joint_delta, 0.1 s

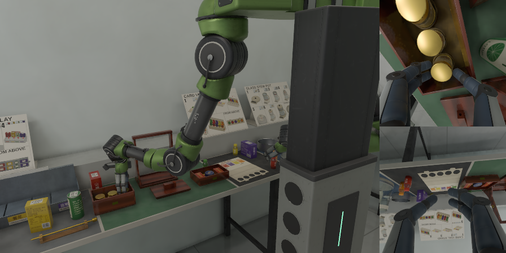R joints -44 -43 136 -57 -92 -35, 328 -200 166, 70 4 -71, -6 100 0, 20, tips 0 -19 146, 12 18 147, -12 18 147. L joints 32 19 75 29 -77 121, 548 466 65, -10 3 -99, 90 -42 -10, 40, tips 0 28 145, 12 -29 146, -12 -29 146. Torso joints 705. Base. Camera -577 626 664, 88 -39 -27, -42 -91 -4

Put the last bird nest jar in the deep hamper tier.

R500500500500500500501t500500499i500500500m500501500 L500499521497482511501t500501500i500501500m500500500 B500500500
